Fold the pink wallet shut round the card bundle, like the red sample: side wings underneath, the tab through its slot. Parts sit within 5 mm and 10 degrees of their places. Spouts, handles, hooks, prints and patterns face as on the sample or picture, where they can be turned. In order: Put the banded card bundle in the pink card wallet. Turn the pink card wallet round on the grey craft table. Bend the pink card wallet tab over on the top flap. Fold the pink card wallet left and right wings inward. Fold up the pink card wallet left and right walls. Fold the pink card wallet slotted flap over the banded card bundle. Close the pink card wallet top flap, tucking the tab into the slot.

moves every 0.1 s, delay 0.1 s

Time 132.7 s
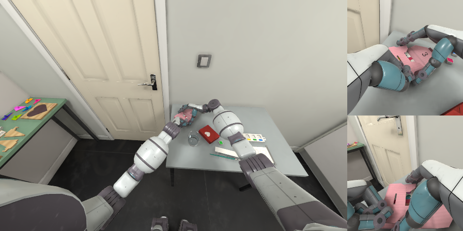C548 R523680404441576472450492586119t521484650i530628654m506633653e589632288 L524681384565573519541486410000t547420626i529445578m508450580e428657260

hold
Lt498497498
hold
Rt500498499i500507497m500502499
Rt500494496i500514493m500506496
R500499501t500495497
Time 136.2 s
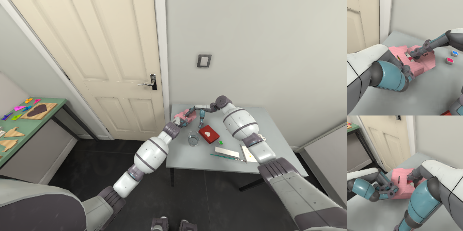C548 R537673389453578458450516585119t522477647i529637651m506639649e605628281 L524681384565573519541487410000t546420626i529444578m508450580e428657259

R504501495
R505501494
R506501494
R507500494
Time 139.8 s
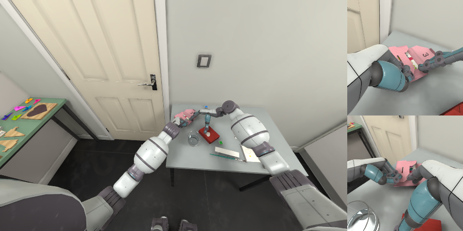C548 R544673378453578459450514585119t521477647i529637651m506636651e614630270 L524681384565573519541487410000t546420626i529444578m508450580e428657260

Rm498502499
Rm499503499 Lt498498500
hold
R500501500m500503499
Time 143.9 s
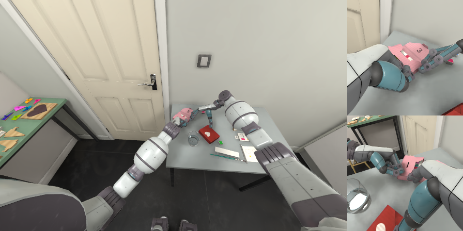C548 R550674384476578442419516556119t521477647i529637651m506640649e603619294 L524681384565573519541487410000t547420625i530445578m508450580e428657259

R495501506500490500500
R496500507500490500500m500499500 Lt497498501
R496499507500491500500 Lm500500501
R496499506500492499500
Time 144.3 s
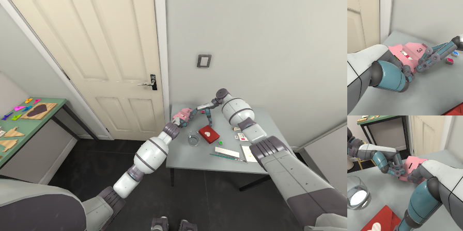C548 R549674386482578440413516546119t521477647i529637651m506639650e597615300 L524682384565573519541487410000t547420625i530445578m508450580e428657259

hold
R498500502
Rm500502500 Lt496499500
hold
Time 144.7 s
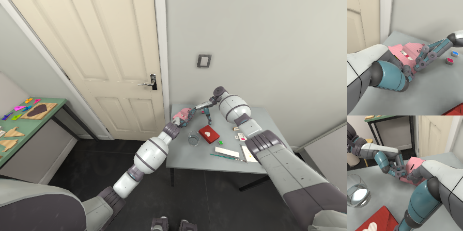C548 R548674387487578439410516540119t521477647i529637651m506638650e594613305 L524682384565573519541487410000t547420626i530445578m508450580e428657259

Rm500502500
hold
Lm499499500
hold
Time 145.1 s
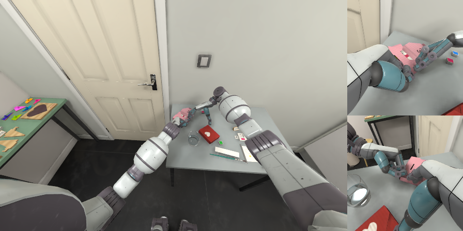C548 R548674387487578439410516540119t521477647i529637651m506638650e594613305 L524682384565573519541487410000t547420625i530445578m508450580e428657259

Li499500500
R502501498500501500500m500502499
R505501496500504500500 Lt495498501m500500501
R509499493500508500500 L501503500
R512497492500511501500e525510476 L501501500i501501500
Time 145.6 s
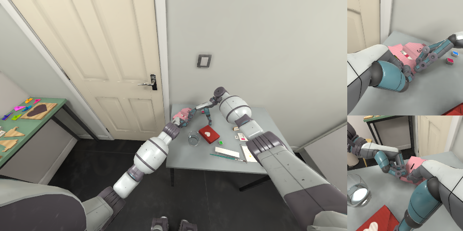C548 R549674386486578439411516542119t521477647i529637651m506640649e596614303 L524682384565573519541487410000t547420625i529445578m507450580e428657259

R513493491500513501500
R511490493499514501500m500499501 Li500501500
R507490495499511500500 Lm501500500
hold
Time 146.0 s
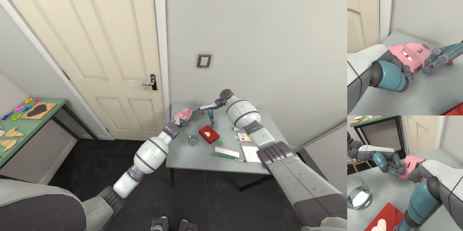C548 R553672383476578443419516556119t521477647i529637651m506640649e605618293 L524681384565573519541487410000t546420626i530445578m507450580e428657259

Rm500499500
R500501501500500501500 Li500500499
R500501501
Rt502501500i501504498 Lt497499499m499500500
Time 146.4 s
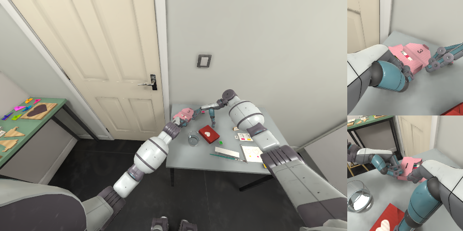C548 R554670383473578444422516560119t521477647i529637651m506639650e608619290 L524681384565573519541487410000t546420627i529444578m508450580e428657259

Rt529519505i502511493m500505499
Rt565557497i504523486m500521496
Rt574595475i506533476m500532491
Rt541615450i506533472m500541480 Lt498498500
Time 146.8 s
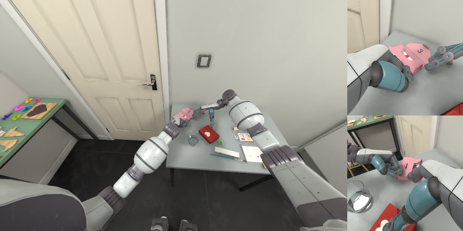C548 R553670383472578444422516560119t552495652i531644647m506646649e608619290 L524681384565573519541487410000t546420626i529444578m507450580e428657259

Rt493599448i505522479m500526484
Rm500515488
Rt479523488i501500500m500506494 Lt498498499
Rt491503502i498465521m500487511
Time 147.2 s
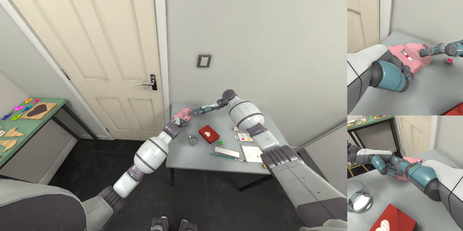C548 R553670383472578444422516560040t587618596i537673625m506685630e608619290 L524681384565573519541487410000t546420626i529444578m507450580e428657259

Rt496486515i495407514m501422527 Lm500501500
Rt489472525i493385469m501372493
Rt473462526i495420436m502385440
Rt473469518i497469444m500439431
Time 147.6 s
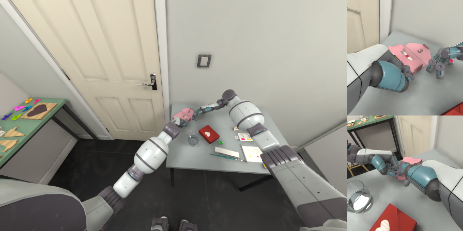C548 R553670383473578444422516560000t574611609i532581640m508610655e608619290 L524681384565573519541487410000t546420626i529444578m507451580e428657259

Rt482483508 Lt498498500m500499500
Rt492494501i500500493
Rt498497500i500501495m500501493
R500502502501500499500
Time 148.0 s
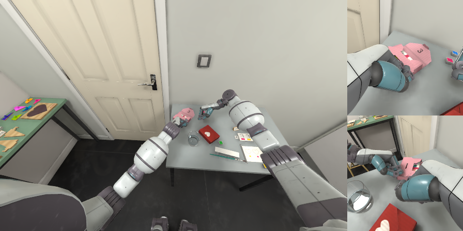C548 R553670383472578444422516560000t548582626i530551584m508549586e608619290 L524681384565573519541487410000t546420626i529444578m507450580e428657259

R499508508504499498500t499498501 Lt498497499
R499513515507499497500t499500500 L500502501
R498515523510498496500m500500499 L500501501
R498512528513497496500t498501499 Lt499498499
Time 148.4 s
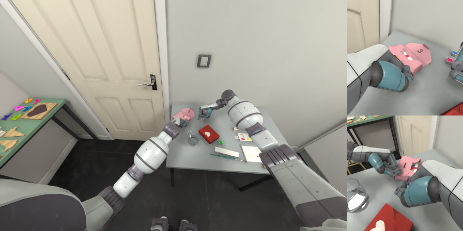C548 R553673386475581447421515560000t549579627i529552581m508550581e606618292 L524681384565573519541487410000t546420626i529444578m507450580e428657259

R497506531515496495500
R498501530515497494500 L500500500
R497497532516497494500t498501500
R497497533516496493500
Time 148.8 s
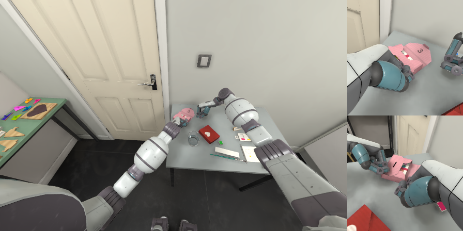C548 R553676398482591462420509559000t548579626i529552581m508550580e602616296 L524681384565573519541486410000t546420626i529444578m507450580e428657259

R497498534517495493500
R497496535517496492500
R497497534517496492500
R497497533516496492500
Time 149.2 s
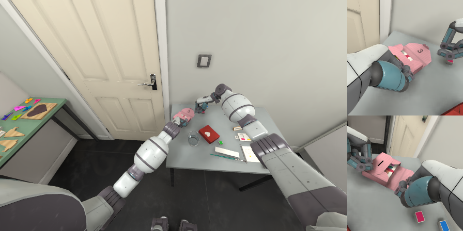C548 R552675413493598482417504555000t548579627i529552581m508550580e598613301 L524681384565573519541486410000t546420626i529444578m507450580e428657259

R497497531515496493500e494493509
R496499529515496493500e493494508
R497506528514496493500e490497507 Lt499497499
R497511527513496493500e486499507
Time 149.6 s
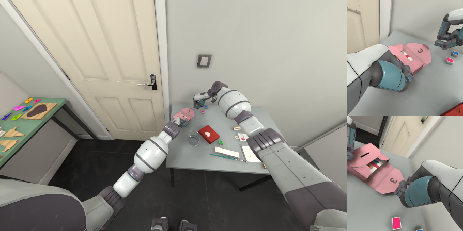C548 R552674426504600502414502551000t548579627i529552581m508550580e595610306 L524681384565573519541486410000t546420626i529444578m507450580e428657259

R497519522511497494500e486501506 Li500501500
R497519516509498496500
R499515508t498501499i500501499
R499511501502500499500
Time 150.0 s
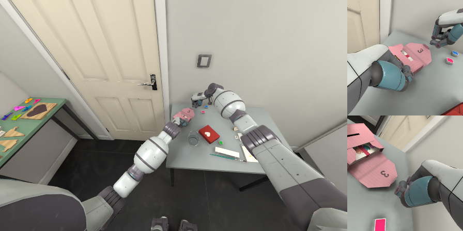C548 R551680436511598518412502547000t548579627i529552581m508550580e589610309 L524681384565573519541486410000t547420627i529444578m507450580e428657259

R498509498
R498507497
R499506498
R500504498i501499500 Lt498498498
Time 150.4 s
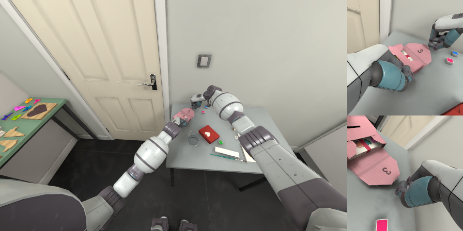C548 R550683436512597519412502547000t548579626i529553580m508550580e588611308 L524681384565573519541486410000t547420627i529444578m507450580e428657259

hold
hold
Lt498497498
hold
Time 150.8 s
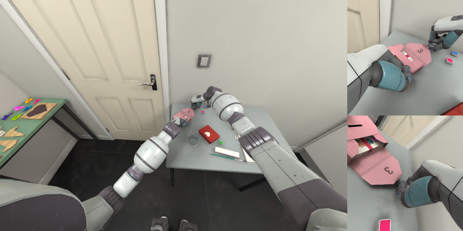C548 R550684436512597519412501547000t548579626i530553580m508550580e588612308 L524681384565573519541486410000t546420626i529444578m507450580e428657259

hold
R497495499
R494489498 L500502500
R493487496i500500499
R494492494 L500503500
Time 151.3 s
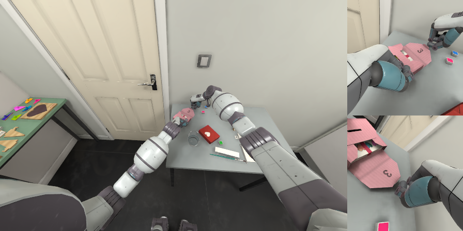C548 R549681435512597519412501547000t548579626i530553580m508550580e589612307 L524681384565573519541486410000t546420626i529444578m507450580e428657259

R496501495
R498508498
R500512501 Li500501500
R500511501
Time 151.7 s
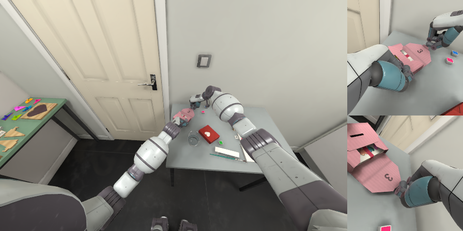C548 R547682434512597519412502547000t548579626i530553580m508550580e590613306 L524681384565573519541487410000t546420626i529444578m507450580e428657260

R499508500
R498505498 Li501502500
R498504498
R499504498 Lt498498499i500501500
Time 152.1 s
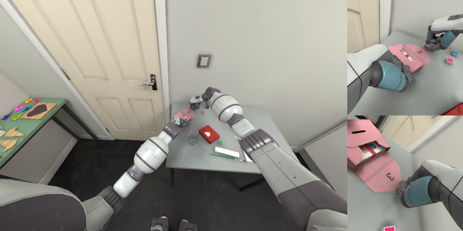C548 R547685434512597519412501547000t548579625i530553580m508550580e588614306 L524681384565573519541487410000t546420626i530445578m507450580e428657260

R499504499t498501501 Li500501500
hold
Rt497501502
hold
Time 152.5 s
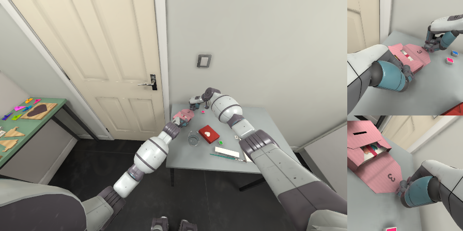C548 R547685433511598519412501547000t548580625i530553580m508550580e589614306 L524681384565573519541486410000t547420625i530445578m507450580e428657260

hold
R500503500i499500500
R499503499t496501501 Lt498498500
R498502498
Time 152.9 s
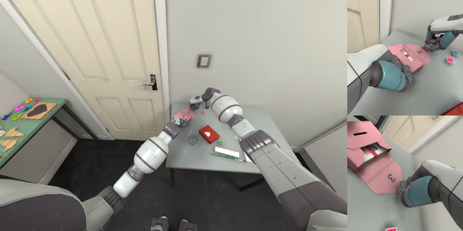C548 R547685433511598519412501547000t547580626i529553580m508550580e589614306 L524681384565573519541486410000t547420625i530445578m507450580e428657260

R498502498
R498501499t497501501i500500499
hold
hold
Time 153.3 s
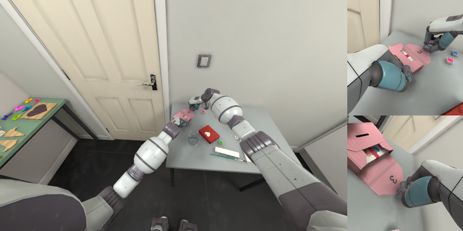C548 R546685432512597519412501547000t546579627i529554580m508550580e589615305 L524681384565573519541487410000t547420626i530445578m507450580e428657259

R501501501 Lt497498499
Rt498502499
hold
R502499502
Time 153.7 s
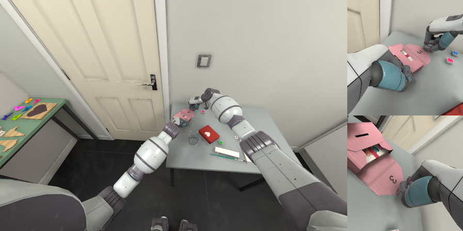C548 R546685432512597519412501547000t546579627i529554580m508550580e589615305 L524681384565573519541487410000t547420626i530445578m507450580e428657259

R503496504t498502498i500501500 L500502500
R505491506
R505487506t500500499
R507489507t501499500i500500499
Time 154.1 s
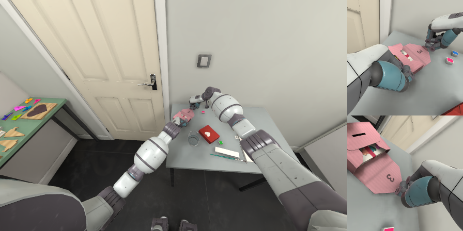C548 R547682433512597519412501547000t546580626i529555580m508550580e589614305 L524681384565573519541486410000t546420626i530445578m507450580e428657259

R508498507
R507507506t500499500 Li499500500
R503513502 Li499500500
R500511499
